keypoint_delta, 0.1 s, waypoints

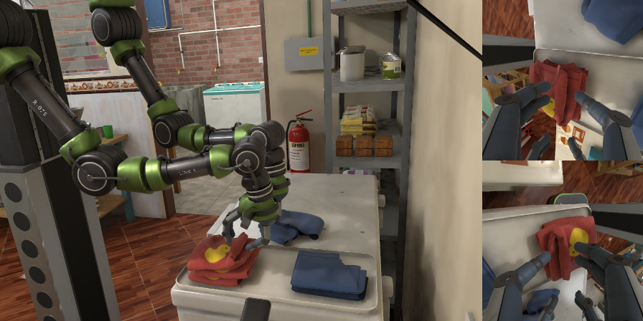R -41 470 824, -43 87 25, -83 -49 25, 35, tips 0 -27 146, 12 26 147, -12 26 146. L -5 470 936, -48 87 9, 82 49 -30, 35, tips 0 27 146, 12 -25 147, -12 -26 146. Base. Camera 598, -3 30 95, 100 9 0

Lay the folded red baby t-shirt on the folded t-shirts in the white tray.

R455497511531509494516514503t500496500i500504500m500503500 L454497516530508487513514490t500504500i500496500m500497500 B500499500
